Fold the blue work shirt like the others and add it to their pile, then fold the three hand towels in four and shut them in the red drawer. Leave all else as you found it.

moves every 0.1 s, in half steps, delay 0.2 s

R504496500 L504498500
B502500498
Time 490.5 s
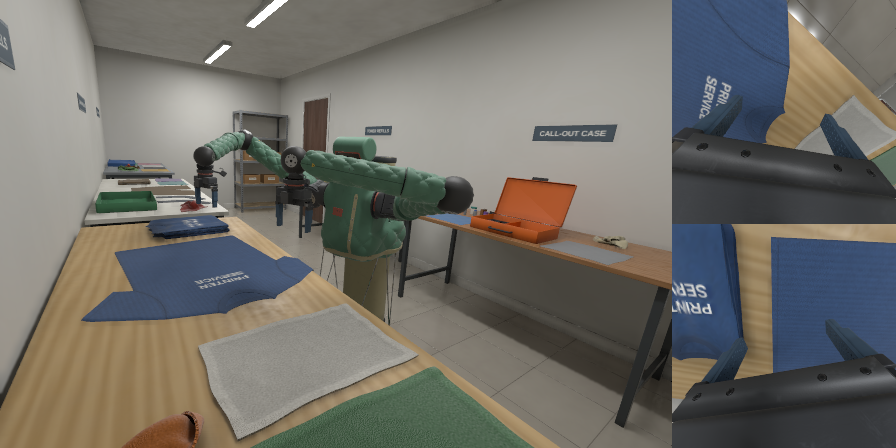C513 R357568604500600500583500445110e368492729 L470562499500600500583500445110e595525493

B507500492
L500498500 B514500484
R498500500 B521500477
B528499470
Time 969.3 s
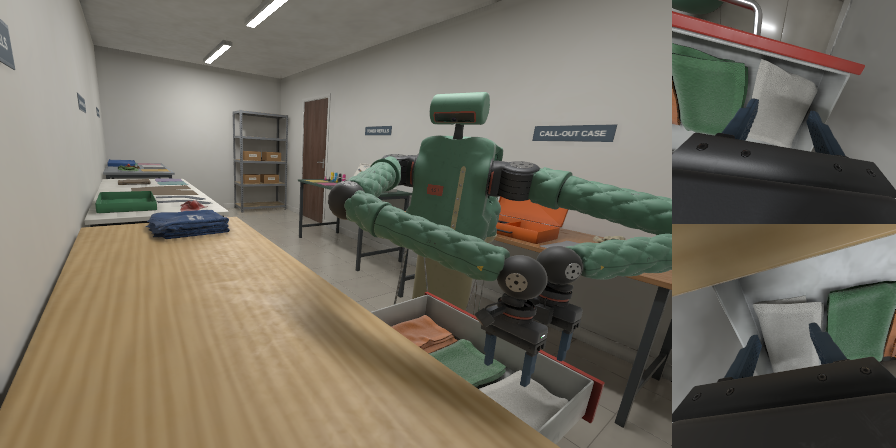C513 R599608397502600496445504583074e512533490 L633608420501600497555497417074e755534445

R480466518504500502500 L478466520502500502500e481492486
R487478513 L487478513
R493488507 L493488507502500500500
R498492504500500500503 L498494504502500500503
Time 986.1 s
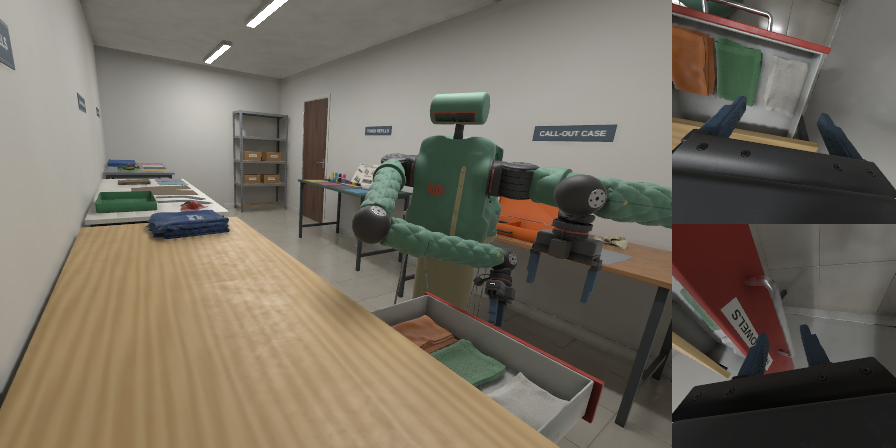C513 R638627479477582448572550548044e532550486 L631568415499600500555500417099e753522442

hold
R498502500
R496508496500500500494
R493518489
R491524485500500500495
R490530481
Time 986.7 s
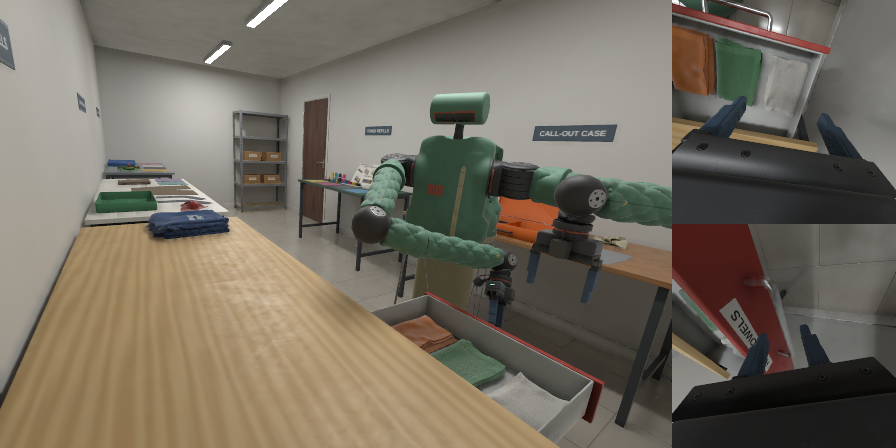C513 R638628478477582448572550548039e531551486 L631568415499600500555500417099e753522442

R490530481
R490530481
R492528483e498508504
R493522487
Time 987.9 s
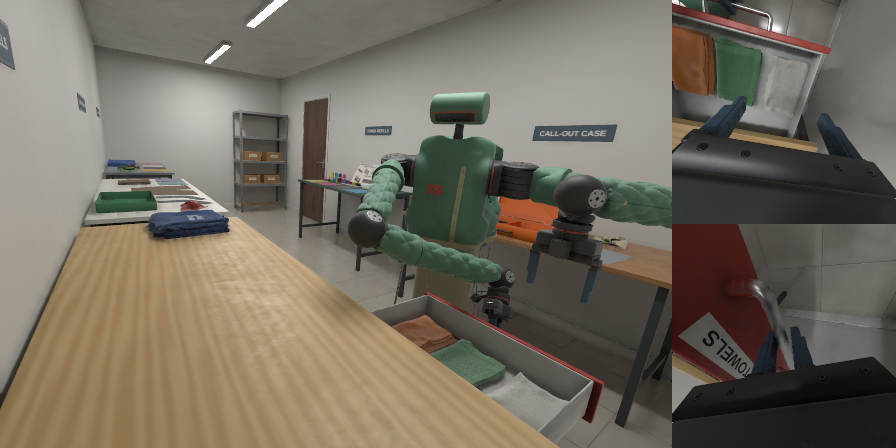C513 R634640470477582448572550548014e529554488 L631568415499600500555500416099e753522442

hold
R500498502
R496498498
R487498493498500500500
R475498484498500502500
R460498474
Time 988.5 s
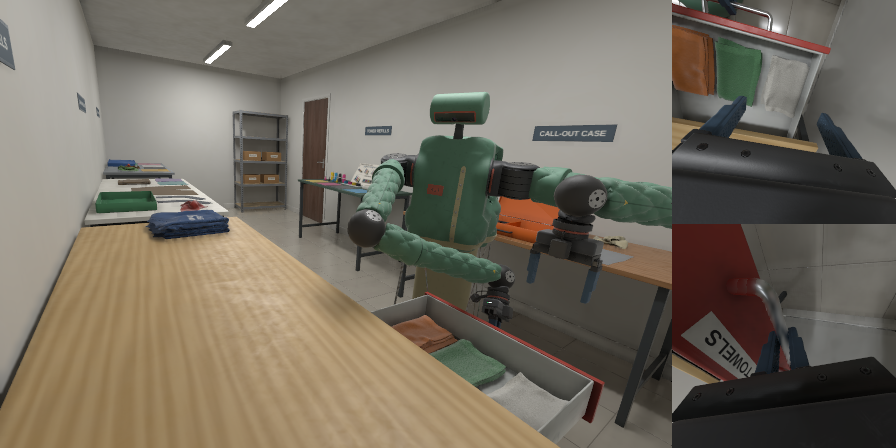C513 R634640470477582448572550548014e528554488 L631568415499600500555500417099e753522442

R449498467495502506500e470476503
R445498465
R445498465495502506500
R445498465495502506500
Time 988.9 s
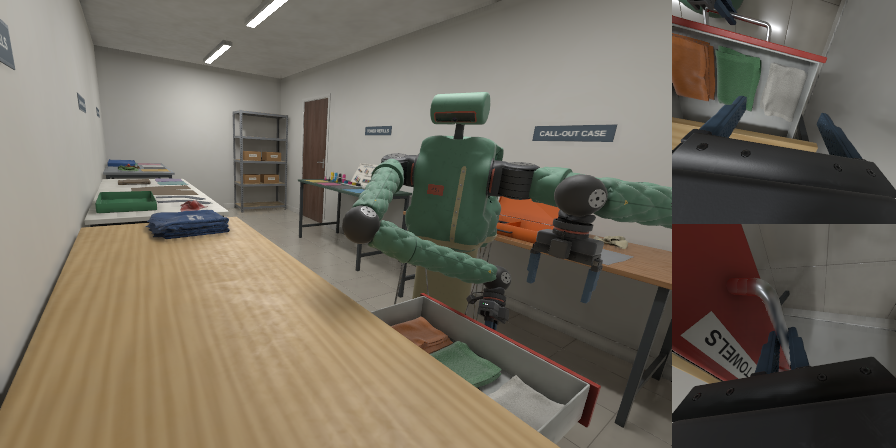C513 R628640466477582447571551548014e524552489 L631568415499600500555500417099e753522442

R445496465495502508500
R445496465e475478506
R447496465495502506500e473476506
R445496465495502506500e475478506
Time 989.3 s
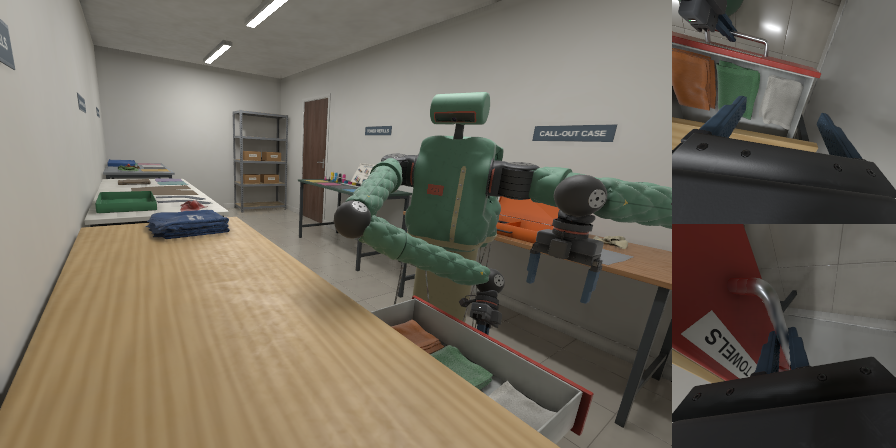C513 R620640461475581446570553547014e517548491 L631568415499600500555500417099e753522442

R445496465495502506500
R445496465495502508500
R443496464
R447496465495502506500
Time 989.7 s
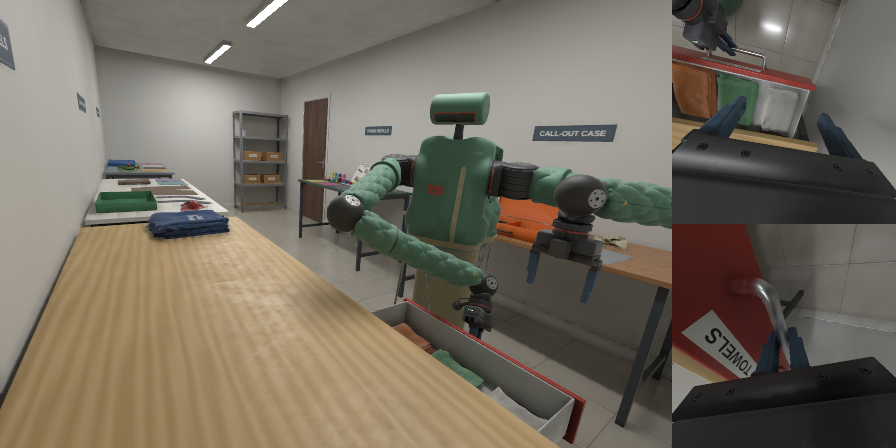C513 R610640455474579445569555547014e511544492 L631568415499600500555500417099e753522442

R447496465493502505500e479478506
R443496464
R445496465495502506500
R445496465495502508500
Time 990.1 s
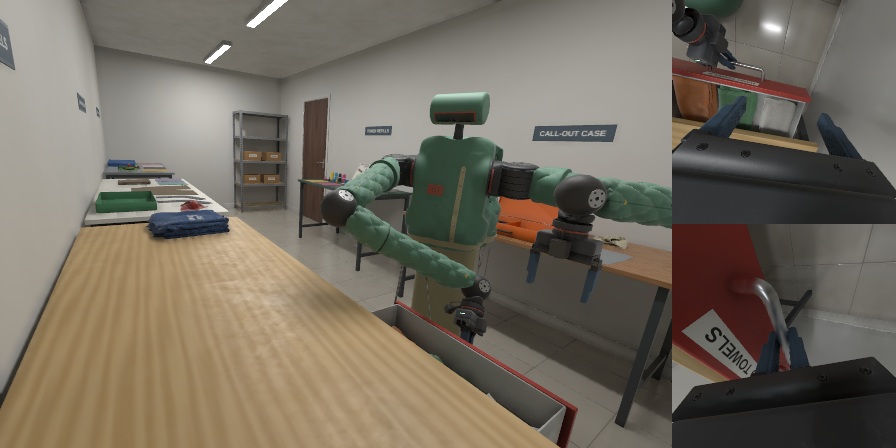C513 R602640449472578444568557546014e506541494 L631568415499600500555500417099e753522442

R445496465495502508500
R445496465495502506500
R445496465495502506500e483482506
R445494465495502506500
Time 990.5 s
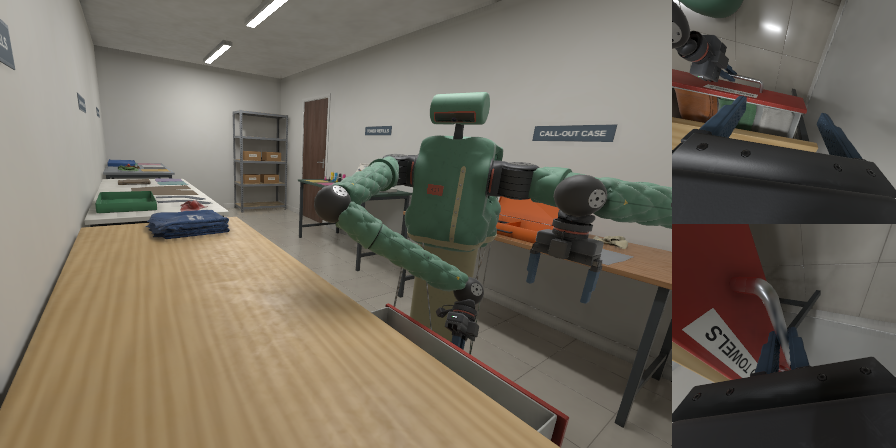C513 R592640443470576443566560545014e501538497 L631568415499600500555500417099e753522442

R443494464495502506500
R443494464495502506500
R443494464495502508500
R445494465493502507500e489488505
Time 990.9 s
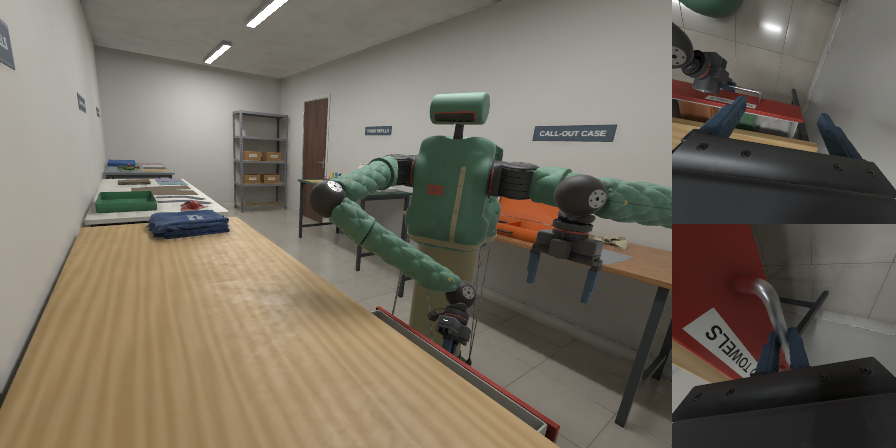C513 R585640438469575442565561544014e497535499 L631568415499600500555500417099e753522442

R445494465e489486505
R447494465495502506500
R447494465495502506500
R453494469495502506500
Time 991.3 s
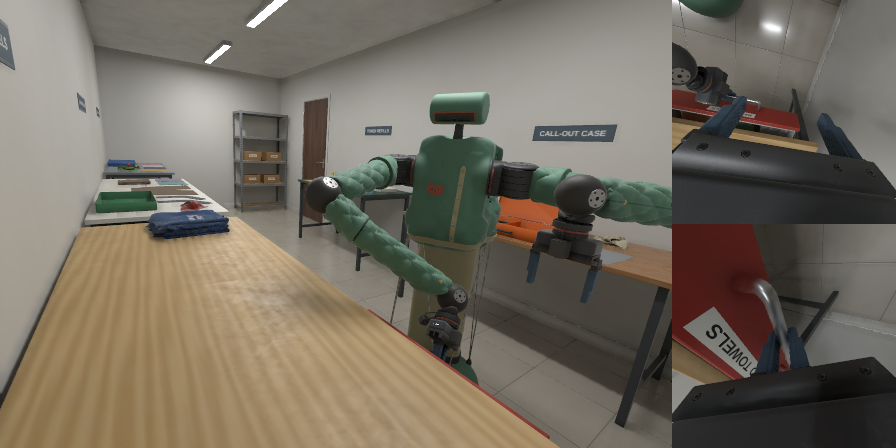C513 R576640432467573441564564543014e494532501 L631568415499600500555500417099e753522442

R458494474
R468494481
R475494484496502504500
hold
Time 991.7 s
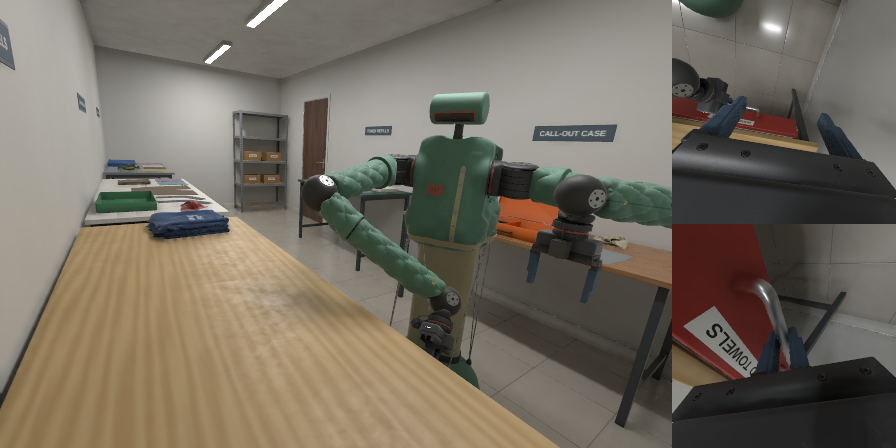C513 R568640427466572440563565542014e491531503 L631568415499600500555500417099e753522443

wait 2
R483494490
R479494486e504496496
R475494486
R477494486
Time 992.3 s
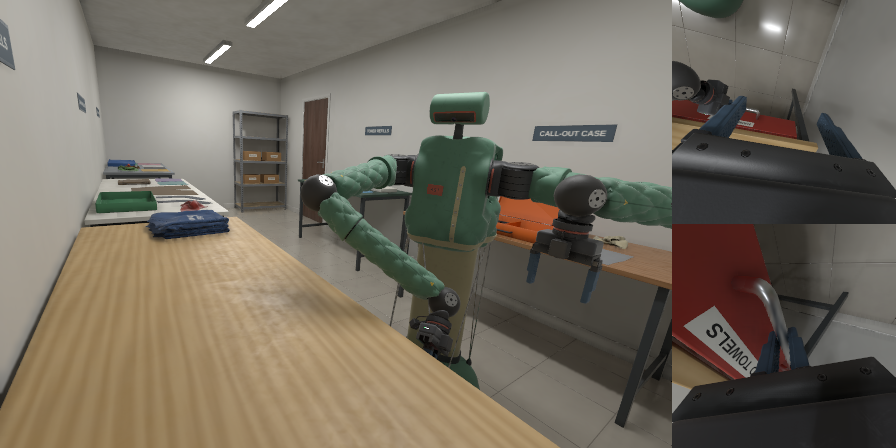C513 R567640426465572440562566542014e490531503 L631568415499600500555500417099e753522443

R479494486
R479494488
hold
hold
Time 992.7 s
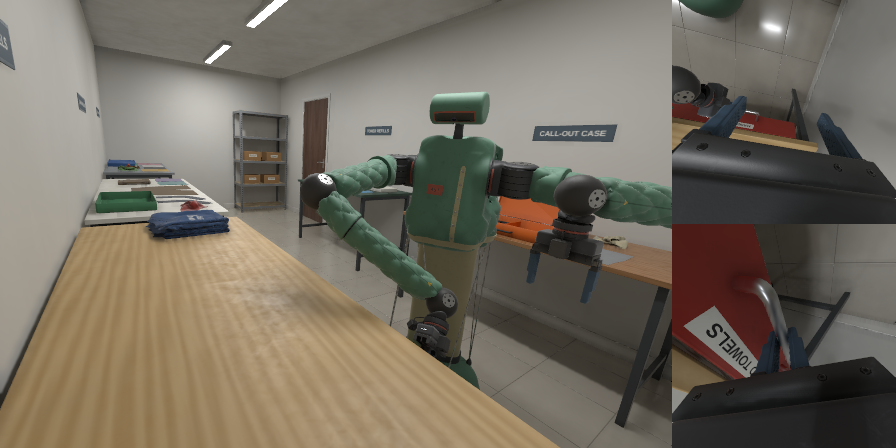C513 R565640425465572439562566542014e489530503 L631568415499600500555500417099e753522443

hold
R485494491
R483494488
R483494490
hold
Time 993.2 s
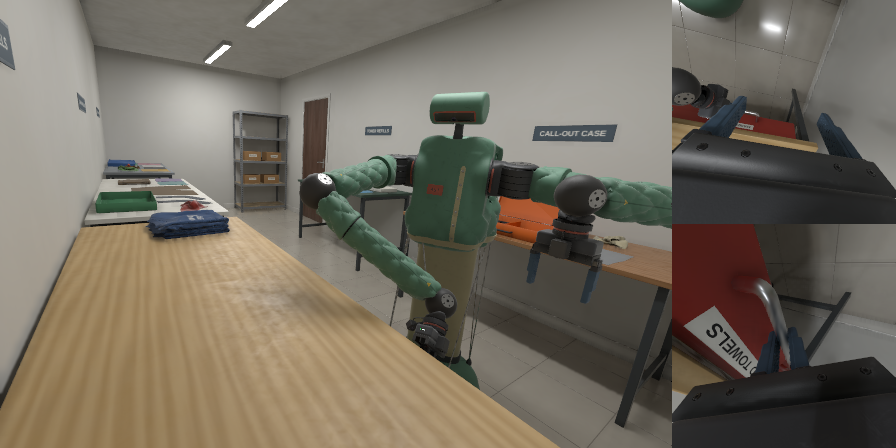C513 R564640424465571439562566542014e489529504 L631568415499600500555500417099e753522443

hold
R485494491
R481494488
hold
hold
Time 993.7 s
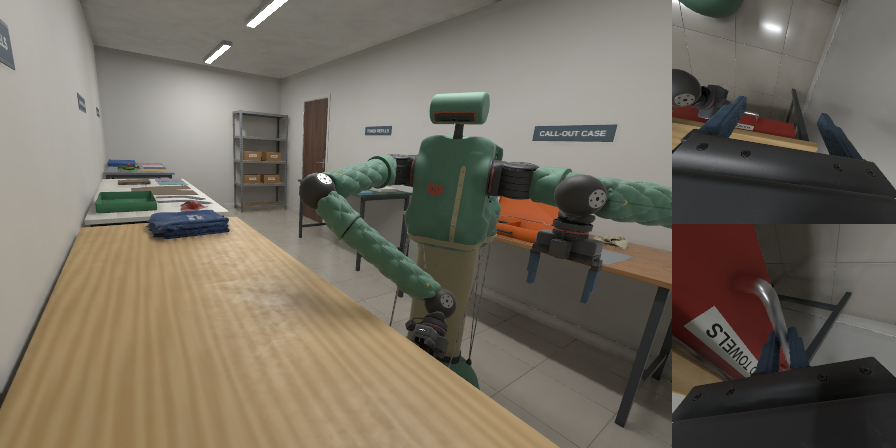C513 R563640424465571439562566542014e489529504 L631568415499600500555500417099e753522443

hold
R485494491
R483494490
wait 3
R491494493
R494494497498502504516
R496494498
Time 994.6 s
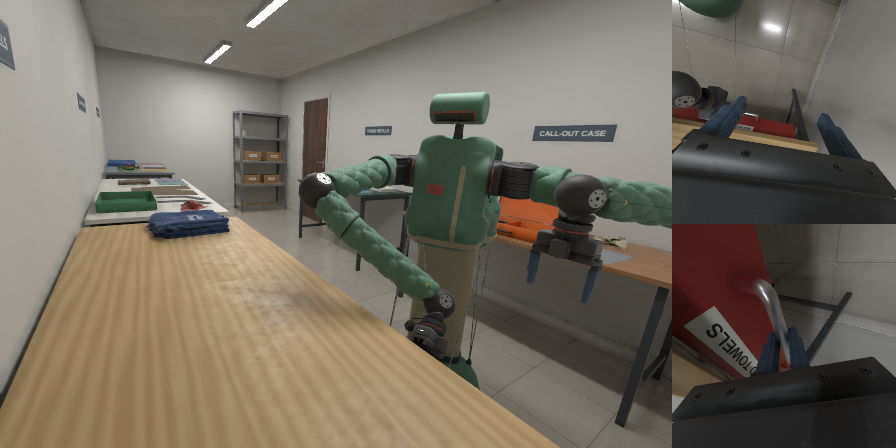C513 R563640423465572439562566542014e488529504 L631568415499600500555500417099e753522443

R498492500
R503488508
R510480519e502492496
R517466532500498500500e500484498 Le494500495
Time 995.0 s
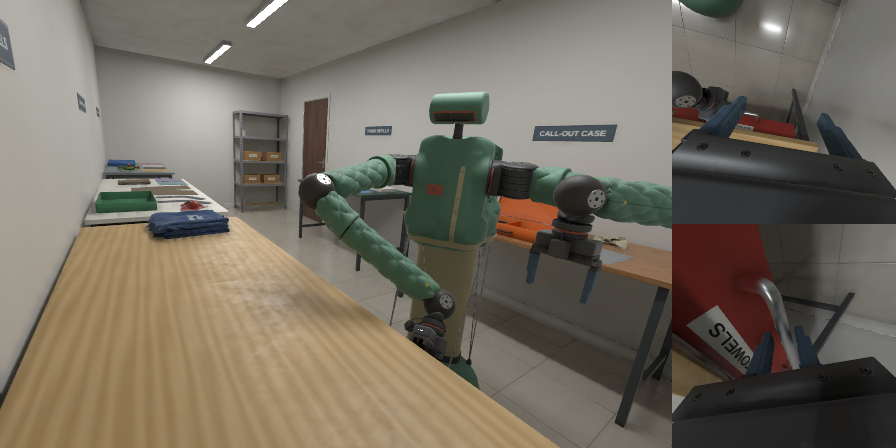C513 R562639423464571439562567541030e489529504 L630568415499600500555500416099e753522442

R522452544502498500512e498478500
R521444552504498498500e489468505
R521444556504496496510e491466505 L498496504
R519446556506494497500
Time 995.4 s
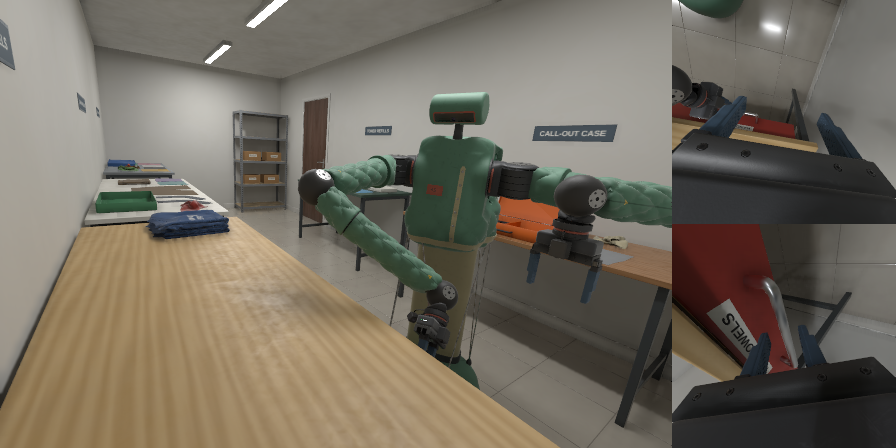C513 R565635427464571439561567542039e488525504 L631568415499600500555500416099e754521443

R517444556510494499511
R513448555514494499500
R513448553516492498510
R511450553522492496500e487450513
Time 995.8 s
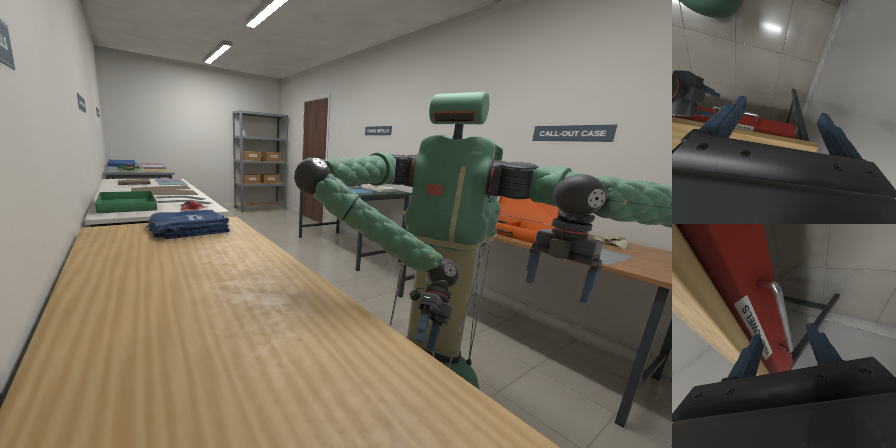C513 R570622440468575442561564547063e484517506 L630568415499600500555500417099e754521443

R509450551526490498510
R507450549530490499500
R508452547532490499510
R508450545532490499500
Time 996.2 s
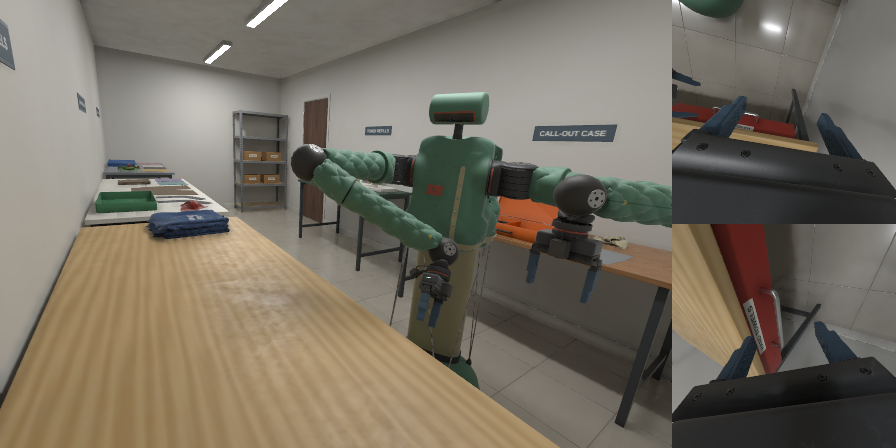C513 R572612451472583452558554560083e481506509 L630568415499600500555500417099e754521443

R508450545532490499509
R508452545532490499500
R506456543528492499503e501468506
R503466532520494498500
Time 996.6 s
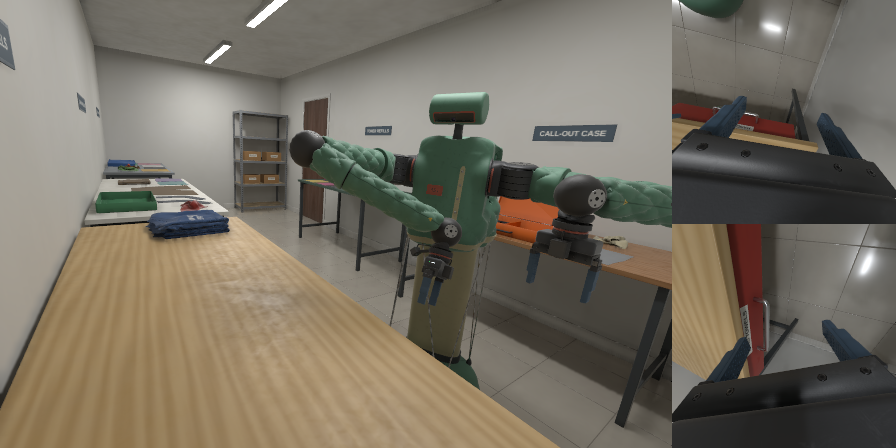C513 R574602460476592470553538575102e479496513 L630568415499600500555500417099e754521443

R502474522514496499500
R501488512508498499500
hold
hold
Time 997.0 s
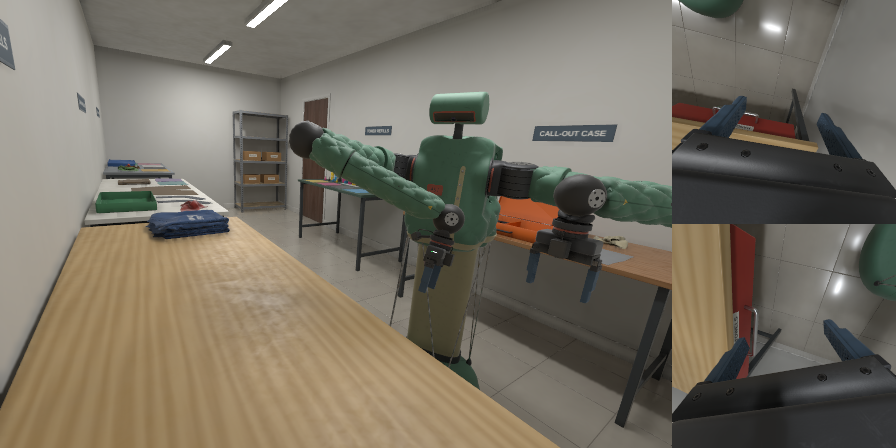C513 R575595467478596484550525583105e479490514 L630568415499600500555500417099e754521443

hold
hold
hold
hold
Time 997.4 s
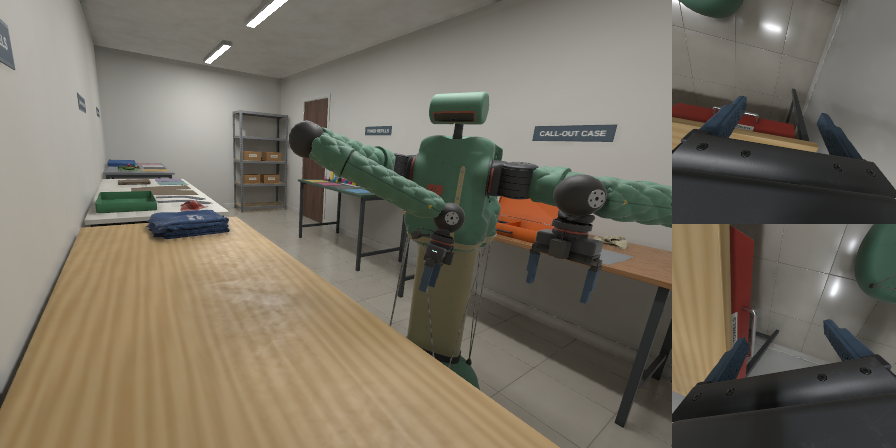C513 R575594467479597486550523584105e479490515 L630568415499600500555500417099e754521443

hold
hold
hold
hold
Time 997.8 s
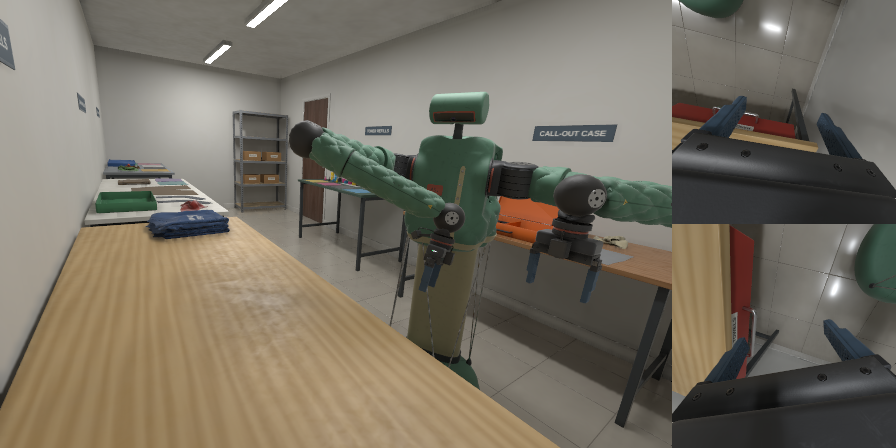C513 R575594467479597486550523584105e479490515 L630568415499600500555500417099e754521443

hold
hold
hold
hold
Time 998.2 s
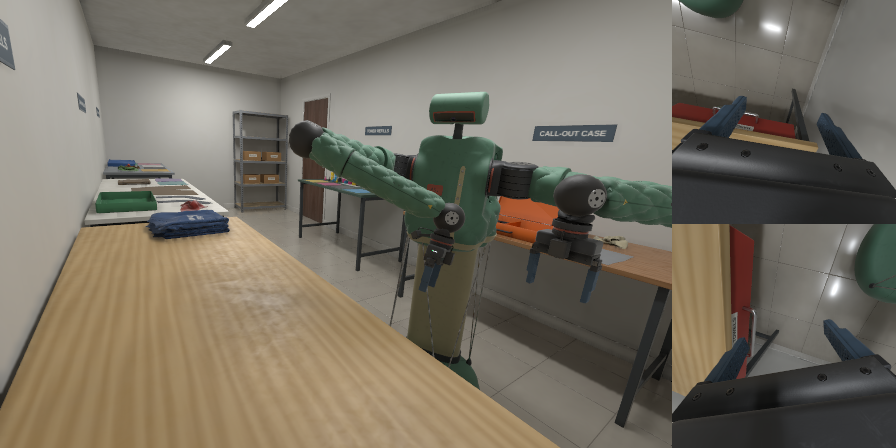C513 R575594467479597486550523584105e479490515 L630568415499600500555500417099e754521443

done
